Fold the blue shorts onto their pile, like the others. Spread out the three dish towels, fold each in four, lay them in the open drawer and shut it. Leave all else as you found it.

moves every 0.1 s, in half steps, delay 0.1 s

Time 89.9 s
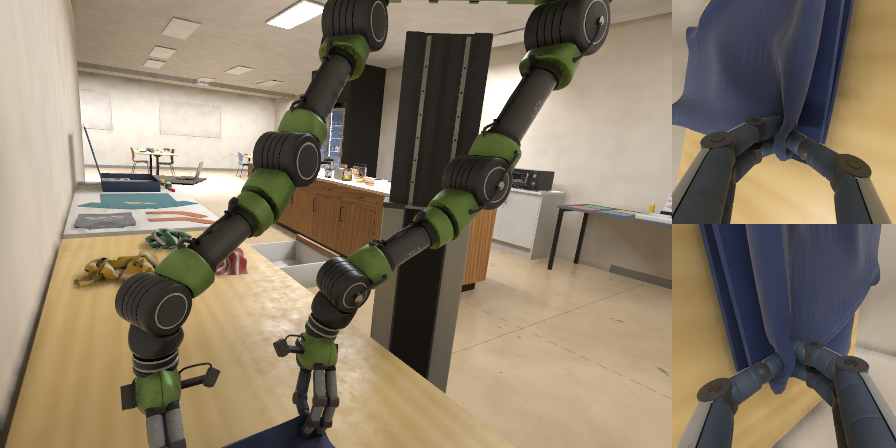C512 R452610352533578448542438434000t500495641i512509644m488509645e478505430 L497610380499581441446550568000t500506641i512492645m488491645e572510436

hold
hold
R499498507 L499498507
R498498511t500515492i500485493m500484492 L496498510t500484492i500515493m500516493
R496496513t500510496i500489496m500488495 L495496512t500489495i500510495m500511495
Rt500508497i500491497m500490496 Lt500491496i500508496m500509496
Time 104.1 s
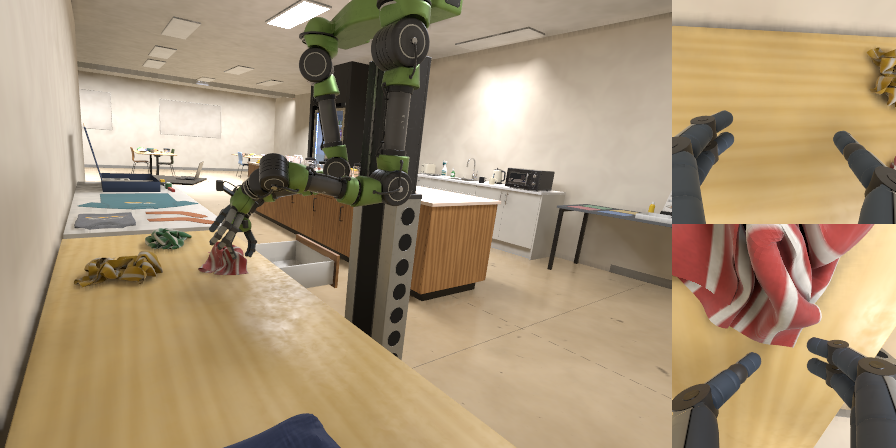C512 R418608593512598487570501572042t500470646i512529646m488529647e503520607 L426561488443581483459490590100t500559645i512442647m488442646e543524518

R508542500t500512497i500492498m500492498 L530502476510486504500
R507536498t500504499i500498499m500497499 L523500481509488502500
R506530500t500498501i500500501m500501501 L518500486
Rm500503501 L511498491
R501510501500500500500 L507498495
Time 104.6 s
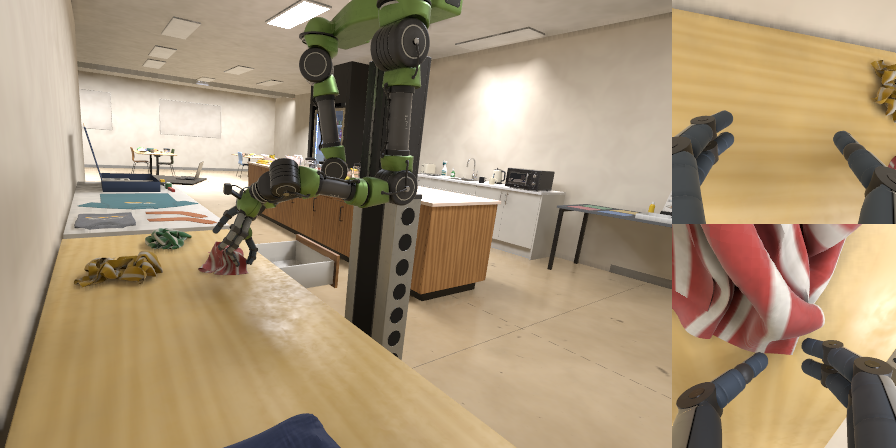C512 R419614592513598487571500570036t500473645i512527647m488526647e501521608 L430561484443581484452484586100t500559645i512442647m488442646e546523520

L504498498500498500500
R501500501
hold
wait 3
R501500501 L500498503
hold
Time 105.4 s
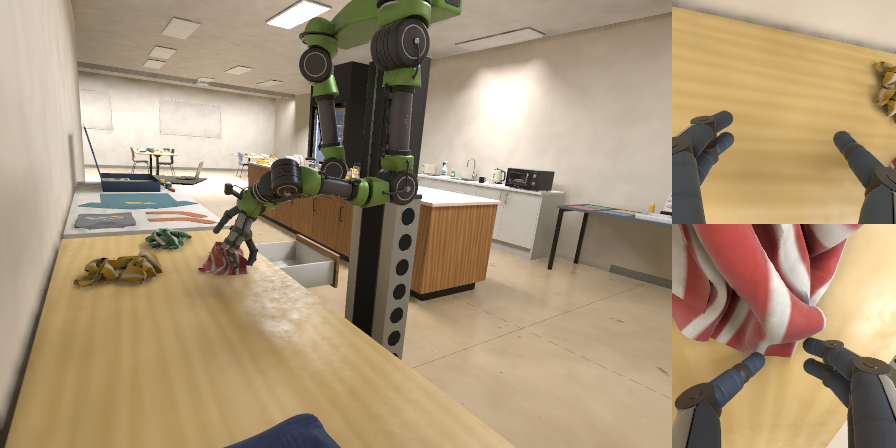C512 R419615592513598487572500570038t500472646i512527647m488527647e501521608 L431561484443581483452484586100t500559645i512442647m488442646e546523520

hold
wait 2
R501502501
R500506500501500499500
R501512499504500498500
R501518499
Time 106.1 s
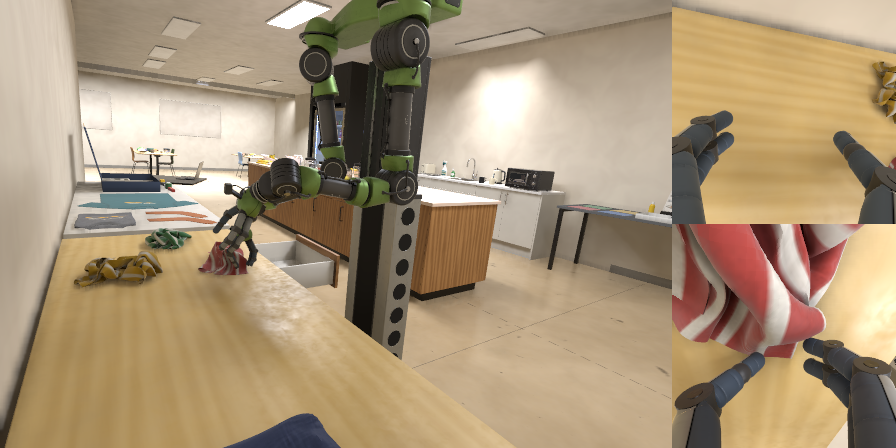C512 R419615593513598487572500570038t500472646i512527647m488527647e500521608 L430561484443581483452484586100t500559645i512442647m488442646e546523520

R503522497506500497500
R503522497506500497500
R503518497
R504514498504500498500
R503508500
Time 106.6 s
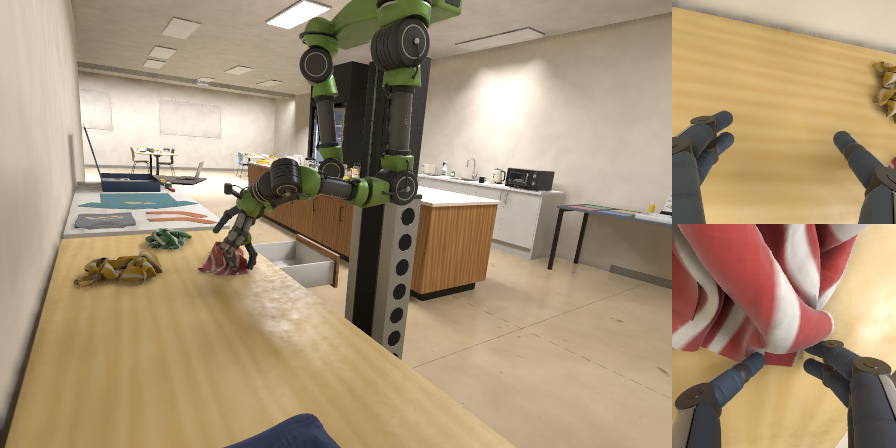C512 R419619592516598490571496570038t500472646i512527647m488527647e498522609 L430561484443581483452484586100t500559645i512442647m488442646e546523520

hold
hold
hold
Rt500502500i500497499m500498500
R501506501t500508498i500493498m500494498
R501506499t500516495i500486496m500487497
